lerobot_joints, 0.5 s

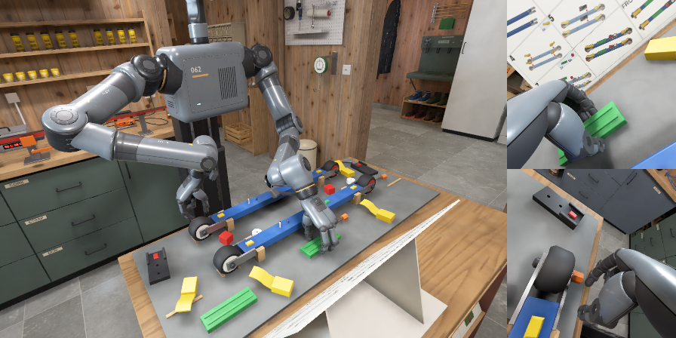R joints 40 69 -74 125 -119 94 -4, 283 -206 60, 1 26 -97, -32 -91 -25, 18, tips 17 22 124, 26 70 125, 6 44 75, -13 40 66. L joints 29 12 -49 78 -2 -65 57, 609 8 28, 0 2 -100, -100 2 0, 36, tips 16 -20 124, 26 -73 125, 6 -73 125, -14 -42 56. Torso joints 791. Base. Camera 1001 -462 576, -74 50 -45, 59 81 -6
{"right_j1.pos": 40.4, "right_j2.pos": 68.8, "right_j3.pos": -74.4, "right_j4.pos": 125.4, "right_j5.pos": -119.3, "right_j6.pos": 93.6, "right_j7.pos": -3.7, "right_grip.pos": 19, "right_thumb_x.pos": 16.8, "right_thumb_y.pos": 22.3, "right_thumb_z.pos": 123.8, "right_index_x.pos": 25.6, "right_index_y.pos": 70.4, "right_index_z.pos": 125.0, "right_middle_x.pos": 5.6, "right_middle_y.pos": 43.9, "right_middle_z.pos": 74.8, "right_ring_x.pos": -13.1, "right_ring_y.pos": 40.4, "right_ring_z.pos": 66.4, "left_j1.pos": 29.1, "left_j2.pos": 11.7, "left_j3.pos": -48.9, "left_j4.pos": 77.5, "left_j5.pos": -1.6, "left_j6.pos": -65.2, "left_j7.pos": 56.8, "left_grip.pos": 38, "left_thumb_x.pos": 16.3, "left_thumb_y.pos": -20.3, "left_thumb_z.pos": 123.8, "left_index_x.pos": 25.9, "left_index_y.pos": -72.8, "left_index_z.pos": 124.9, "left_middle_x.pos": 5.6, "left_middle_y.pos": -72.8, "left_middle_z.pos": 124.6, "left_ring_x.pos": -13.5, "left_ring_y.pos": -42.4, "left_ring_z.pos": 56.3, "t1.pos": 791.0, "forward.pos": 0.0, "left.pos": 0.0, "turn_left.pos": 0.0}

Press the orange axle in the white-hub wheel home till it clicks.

{"right_j1.pos": 40.4, "right_j2.pos": 68.8, "right_j3.pos": -74.4, "right_j4.pos": 125.4, "right_j5.pos": -119.3, "right_j6.pos": 93.6, "right_j7.pos": -3.7, "right_grip.pos": 19, "right_thumb_x.pos": 16.2, "right_thumb_y.pos": 21.7, "right_thumb_z.pos": 123.8, "right_index_x.pos": 25.4, "right_index_y.pos": 69.9, "right_index_z.pos": 124.9, "right_middle_x.pos": 5.6, "right_middle_y.pos": 44.2, "right_middle_z.pos": 74.6, "right_ring_x.pos": -13.3, "right_ring_y.pos": 39.9, "right_ring_z.pos": 65.7, "left_j1.pos": 30.0, "left_j2.pos": 12.5, "left_j3.pos": -46.4, "left_j4.pos": 84.4, "left_j5.pos": 0.3, "left_j6.pos": -72.1, "left_j7.pos": 54.0, "left_grip.pos": 57, "left_thumb_x.pos": 16.2, "left_thumb_y.pos": -10.3, "left_thumb_z.pos": 123.8, "left_index_x.pos": 27.1, "left_index_y.pos": -83.0, "left_index_z.pos": 124.9, "left_middle_x.pos": 5.6, "left_middle_y.pos": -83.4, "left_middle_z.pos": 124.6, "left_ring_x.pos": -13.5, "left_ring_y.pos": -40.9, "left_ring_z.pos": 61.3, "t1.pos": 791.1, "forward.pos": 0.0, "left.pos": 0.0, "turn_left.pos": 0.0}
